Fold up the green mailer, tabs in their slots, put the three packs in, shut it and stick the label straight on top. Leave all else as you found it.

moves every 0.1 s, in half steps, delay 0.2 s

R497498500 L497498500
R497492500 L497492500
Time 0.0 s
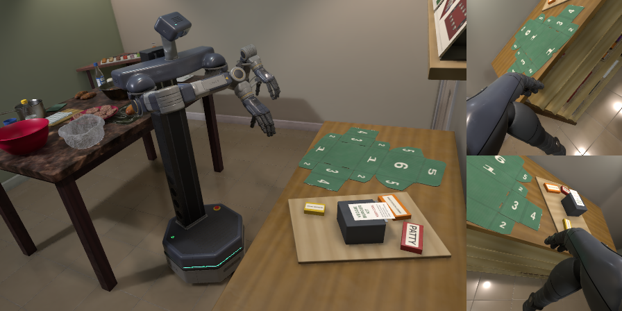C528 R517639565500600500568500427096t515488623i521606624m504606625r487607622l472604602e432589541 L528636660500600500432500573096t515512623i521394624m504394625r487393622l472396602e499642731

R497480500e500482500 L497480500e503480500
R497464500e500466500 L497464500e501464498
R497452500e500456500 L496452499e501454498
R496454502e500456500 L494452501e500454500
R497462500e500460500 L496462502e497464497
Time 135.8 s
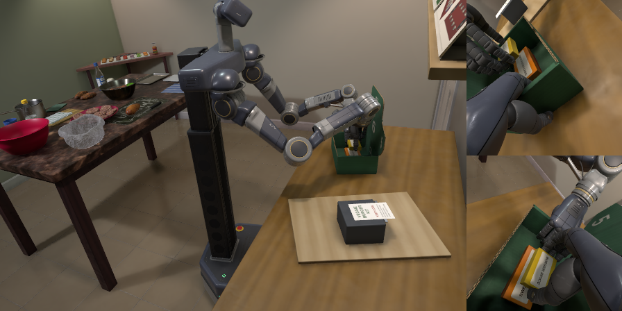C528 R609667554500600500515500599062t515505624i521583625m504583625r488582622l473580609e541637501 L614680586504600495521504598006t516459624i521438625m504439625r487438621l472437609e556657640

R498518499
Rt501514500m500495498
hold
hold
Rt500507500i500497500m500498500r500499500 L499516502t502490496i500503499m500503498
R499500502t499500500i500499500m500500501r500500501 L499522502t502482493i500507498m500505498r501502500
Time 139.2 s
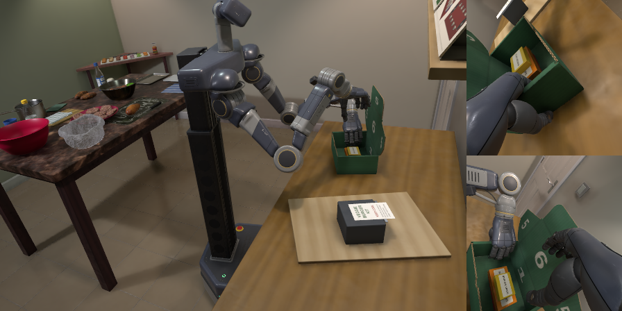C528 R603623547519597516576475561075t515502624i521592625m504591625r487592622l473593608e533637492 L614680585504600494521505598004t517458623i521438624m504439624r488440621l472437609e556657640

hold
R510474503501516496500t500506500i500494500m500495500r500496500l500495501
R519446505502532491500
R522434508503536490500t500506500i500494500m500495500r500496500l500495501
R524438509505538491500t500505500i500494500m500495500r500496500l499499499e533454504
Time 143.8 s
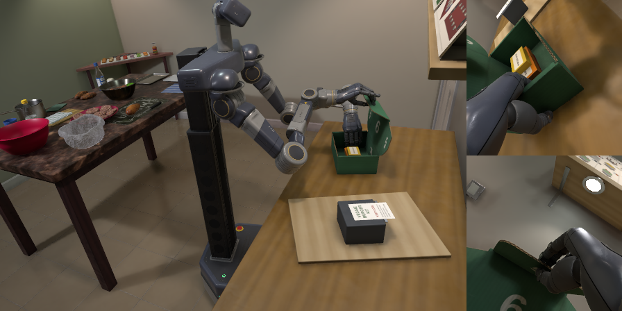C528 R626621558581557486557418492000t515539622i521553625m504553625r487553622l472590609e536642500 L614680585504600494521505598004t517458623i521438624m504439624r488439621l472437609e556657640

R539528493499500492500e502500501
R532524495499500492500
R524520496499500492500
hold
Rt501510496i500494498r501499500
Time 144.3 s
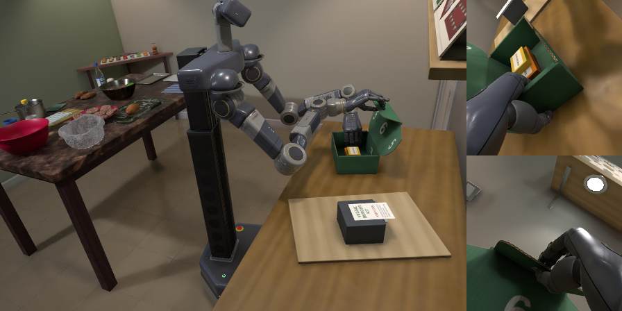C528 R634626556586549486549413493000t515539623i521553625m504553625r487553622l472590609e536643501 L614680585504600494521505598004t517458623i521438624m504439624r488439621l472437609e556657640

hold
hold
R494504501502500507500
R482500503503500513500
R465494505503500515500
R451488509502500517500
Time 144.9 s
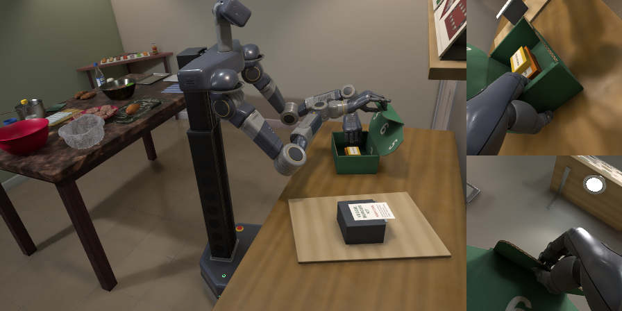C528 R634626556585550486549413492000t515539623i522553625m504553625r488553622l472590609e535643501 L614680585504600494521505598004t517458623i521438624m504439624r488439621l472437609e556657640

R444486508503502518500e501496498
R443486510503500518500e506494502
R440484510502500520500e509494505
R444486508503500518500e511494509
R467492506503500513500
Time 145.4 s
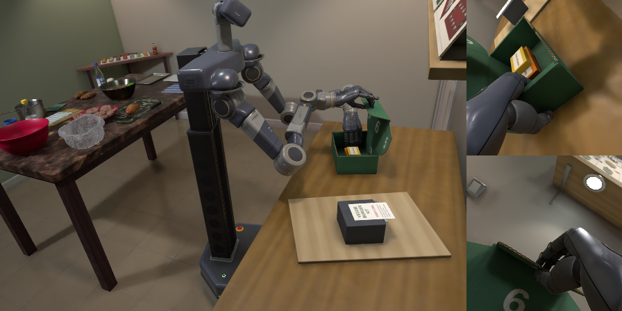C528 R619622559578562487561421490000t515538623i522553625m504553625r488553622l472590609e536642501 L614680585504600494521505598004t516458623i521438624m504439624r488439621l472437609e556657640

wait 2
Rt501512495r499499500
R500502500t501509497i499496499m500497499
R500500500t500503499i500499500m500499500r500500499
Rt500499500i500501500m500501500r501501500l500501500
Rt500498500i500502500m500502500r501503500l500502499
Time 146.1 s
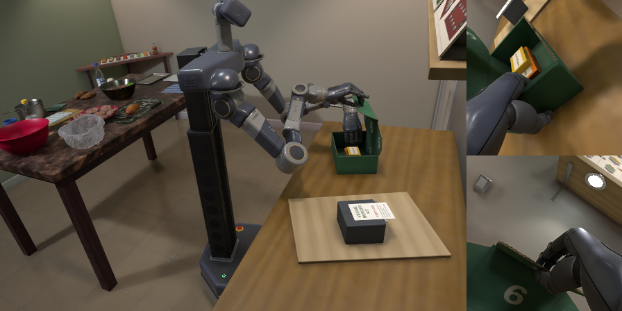C528 R613620560573567488567426489001t515537623i521553625m504553625r487552622l472590609e537642502 L614680585504600494521505598004t517458623i521438624m504439624r488439621l472437609e556657640

Rt500497500i500504500m500504500r500504500l500503499
Rt500496500i500505500m500505500r500505500
Rt500487501i500516500m500515500r499517500l500511495
Rt500478501i500523499m500518499r499522501l499514493
Rt500476501i500524500m500520500r499524500l498518489
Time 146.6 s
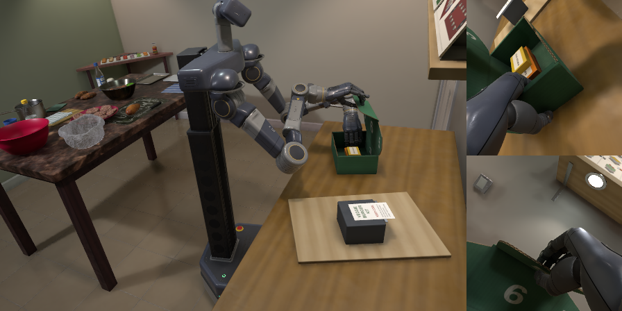C528 R613620560573567488567426489014t515531623i521560625m504560625r488560622l472594607e537642502 L614680585504600494521505598004t517458623i521438624m504439624r488439621l472437609e556657640

Rt500485500m500516500r500515499l500511493
Rt500494500r501508499l501504497
Rm500505500l501499500
Rl500497502
Rr500501500l500497502
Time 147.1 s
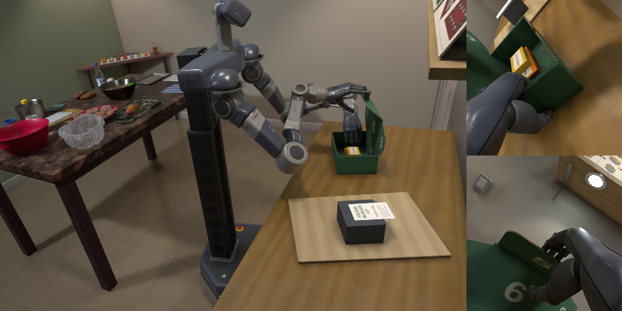C528 R613620560573567488567426489060t515509624i521584625m504584625r488584622l472605602e537642502 L614680585504600494521505598004t517458623i521438624m504439624r488439621l472437609e556657640

Rl500497502
R502498501l500497502
R499498494499500502500l500496502
R493496468499492514500l500496502
R483492442500484526500l500495502
R479490428499480530500l500495502e468476435 L497522500
R479490428497478532500l500495502e468468435
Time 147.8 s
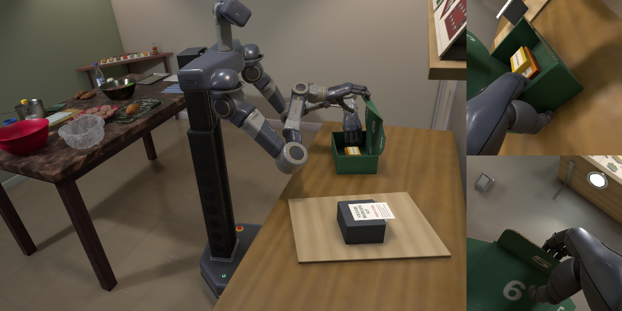C528 R612620555568572490572431492060t515509624i521584625m504584625r488585622l472598606e534641496 L614680585504600494521505598004t517458623i521438624m504439624r488439621l472437609e556657640

R479492428498480534500l500495502e469466441
R478492433498480534500l500494502e471466447
R478494433499480533500l500494501e471466453
R479494431499478533500i499499500
R482494431498478534500l500499500
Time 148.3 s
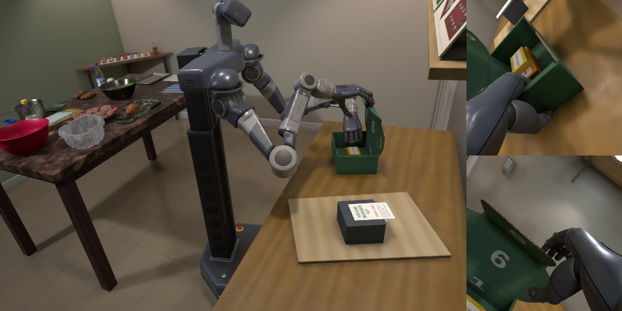C528 R604618535542591500590458511060t515509624i522585625m504584625r488585622l472588609e526632481 L614680585504600494521505598004t516458623i521438624m504439624r488439621l472437609e556657640

R486494435499478533500
R504498441500476526500
R524504445499472517500
R548510451498466509500
R566514454500462503500
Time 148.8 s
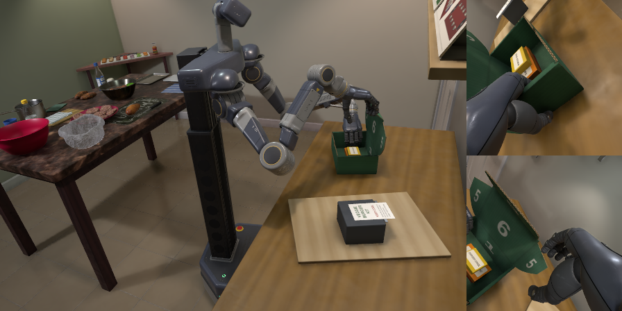C528 R603617517517598505593482532060t515509624i521584625m504584625r488585622l472587609e523624474 L614680585504600494521505598004t516458623i521439624m504439624r488439621l472437609e556657640

R574516457500462500500
R573522459498462499500
R559538469498466499500
R544558481500470497500
R525580495501474496500e507522516
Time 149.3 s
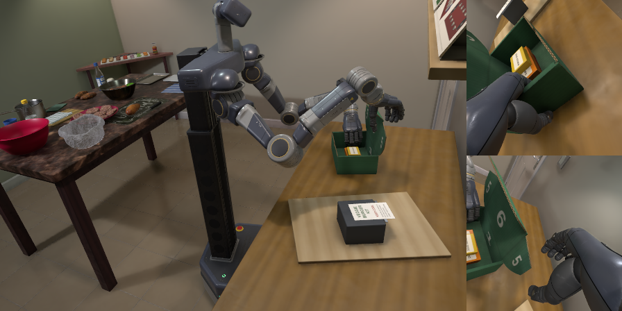C528 R619621507513599510578483560060t515509624i521584625m504584625r488585622l472587609e532619479 L614680585504600494521504598004t517458623i521439624m504439624r488439621l472437609e556657640

R510594503503478497500e496536515
R495588506503480497500e490540512
R482572506501480498500
R464544506501478498500
R450522511500472500500
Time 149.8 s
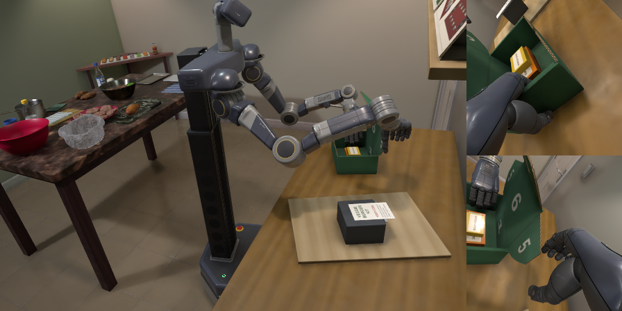C528 R623643506513598515562480576060t515509624i521584625m504584625r488585622l472587609e531627483 L614680585504600494521504598004t517458623i521439624m504439624r488439621l472437609e556657640

R448514517500468500500i501500500
R456514526500464500500
R466514539502462501500
R474518551504464501500
R479528550513472500500i501503500
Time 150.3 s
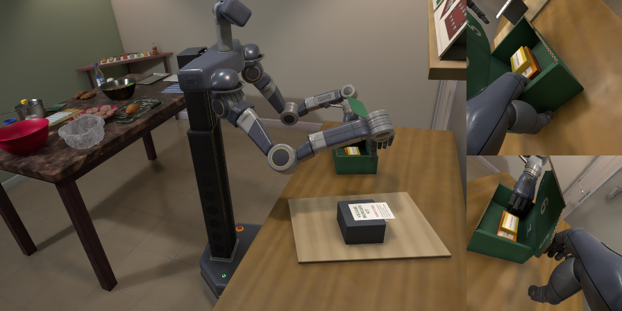C528 R610649512508598520535479591059t515509624i520582625m504584625r488585622l472587609e529631483 L614680585504600495521504598004t516458623i521439624m504439624r488439621l472437609e556657640

R484540544518480500500
R489548530516488503500
R492554519511494506500m500503500
R494544511i500499500m500503500e493514505
R494530508m500503500
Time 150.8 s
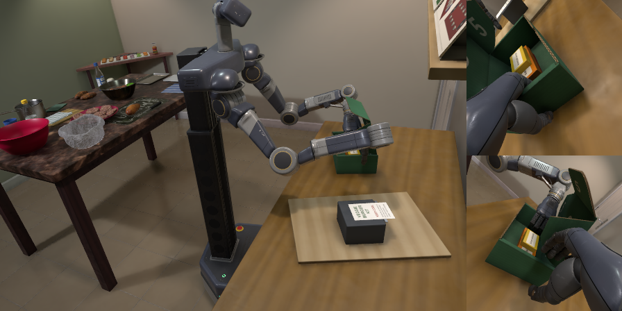C528 R605658521503594533520467592059t515509624i521585625m504583625r488585622l472587609e529638488 L614680585504600495521504598004t516458623i521439624m504440624r488440621l472437609e556657640

R495516503500500500500
R499506502
Rr499500500
hold
Lt501485494i499507499m500503499r500501500
